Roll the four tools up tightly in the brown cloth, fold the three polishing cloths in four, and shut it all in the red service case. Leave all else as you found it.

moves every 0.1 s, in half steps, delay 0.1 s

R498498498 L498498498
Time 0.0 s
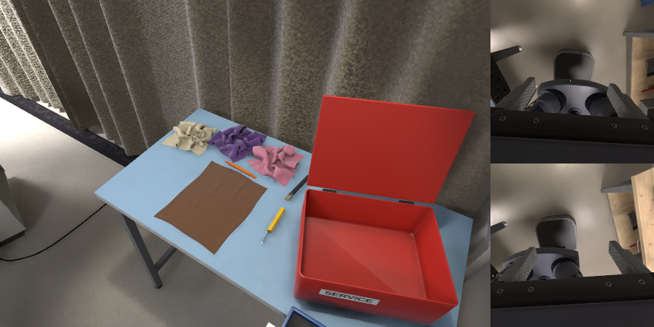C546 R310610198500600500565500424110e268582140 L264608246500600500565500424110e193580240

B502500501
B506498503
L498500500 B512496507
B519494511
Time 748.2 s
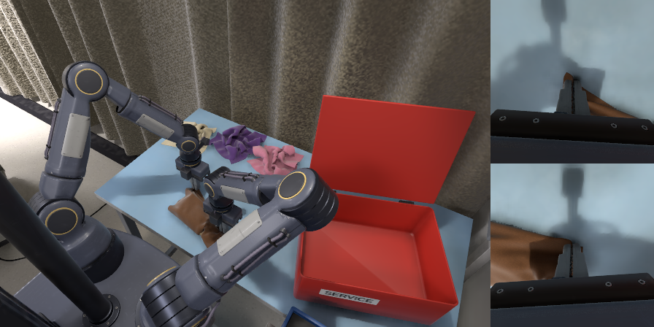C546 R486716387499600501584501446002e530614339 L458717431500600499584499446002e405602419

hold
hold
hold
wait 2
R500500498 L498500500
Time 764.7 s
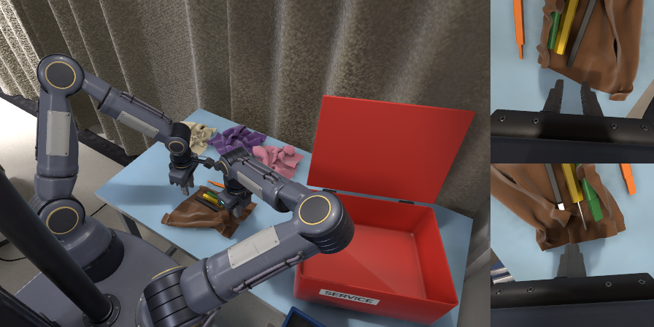C546 R496706394500600501566500575000e539623332 L456705417500600500461500408026e396597416

R497514507500472498500 L520516499500526500500
R499510506500480500500e506520511 L514510500500520500500
R499506504500488500500e507516507 L510506498500514500500
hold
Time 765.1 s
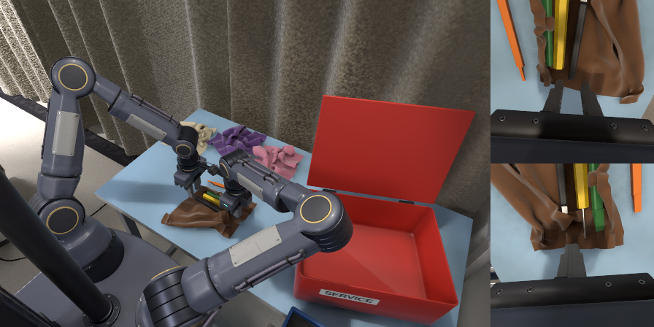C546 R496708395500600500554500584000e540626334 L460708417499600500447500415026e400600418

R498498498500498500500
hold
hold
R498502498 L498502498500500500497
R498506498 L498506498
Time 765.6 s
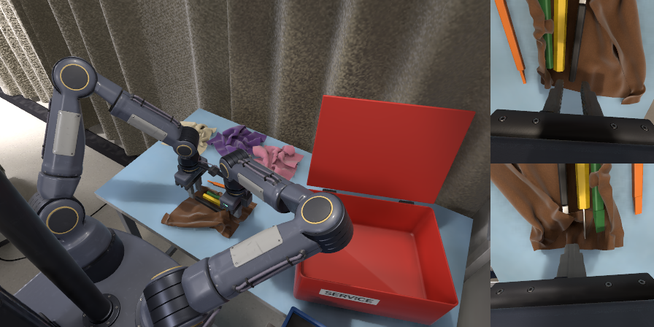C546 R496708395500600500553500585000e540627334 L460708417500600500447500415026e400600418

R498514498 L497512496
R498518500 L497514496500500498500
R498518498 L497516496
R498516498 L496516499
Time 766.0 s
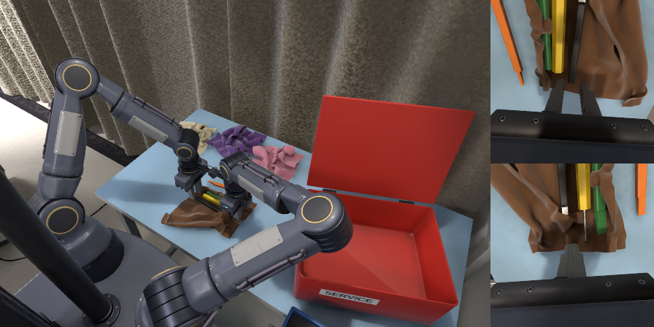C546 R496711395500600500553500585000e540628336 L460711417500600500447500415023e401601419

R498514498 L498514498
R498512500 L498512498
R498510498 L498512498
R500508498 L498512498
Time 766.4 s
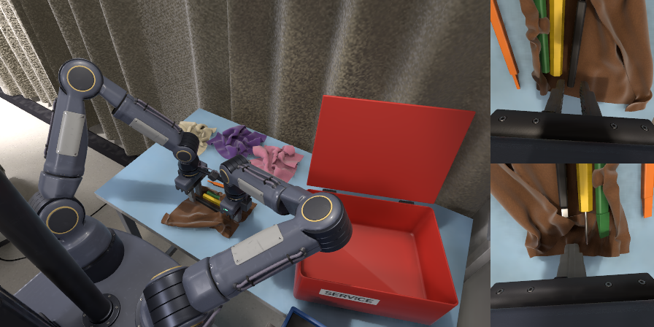C546 R496714395500600500553500585000e540629336 L460714417500600500447500416023e402602420

R500506498 L500508498
R500504500 L500504498
hold
L498500500
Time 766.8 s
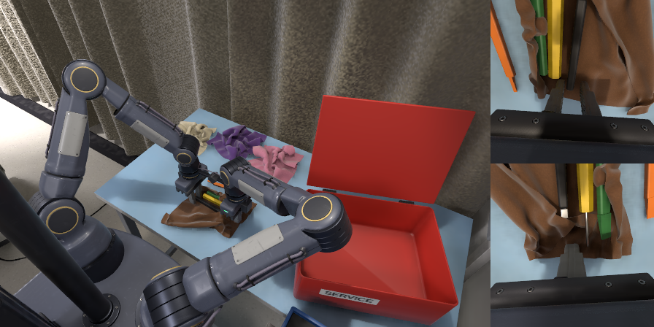C546 R496716395500600500553500584000e541630337 L460716417500600500447500415023e403602420

hold
R498500498
hold
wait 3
R500500498
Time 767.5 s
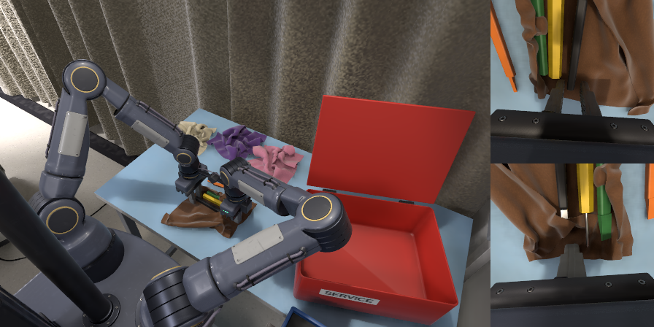C546 R496716395500600500553500585000e541630337 L460716417500600500447500415023e403602420

R500502498
R498504498
R498504500
hold
R498502498
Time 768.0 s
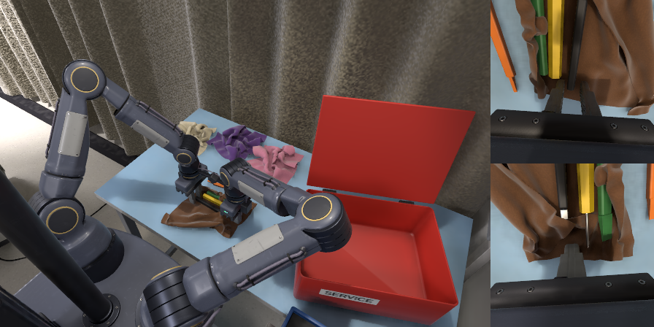C546 R496717395500600500553500585000e541630337 L460716417500600500447500415023e403602420

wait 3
L498500498500500500495
hold
hold
L500498498500500500495
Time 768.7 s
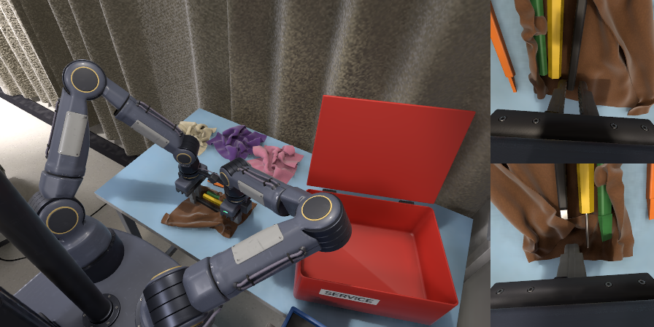C546 R496717395500600500553500585000e541630337 L460716417500600500447500415018e403603420

hold
L500498500500500500496
hold
L498500498500500500497
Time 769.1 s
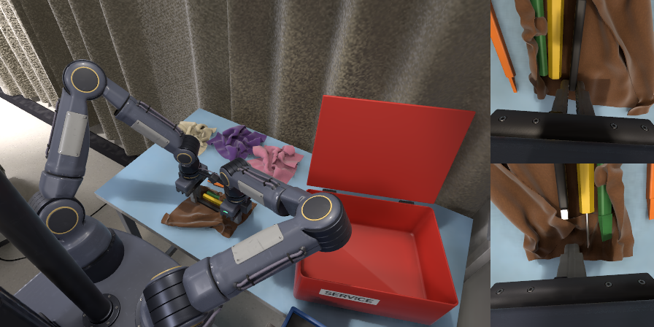C546 R496717395500600500553500585000e541630337 L460716417500600500447500415010e404603420

hold
L498498498
hold
hold
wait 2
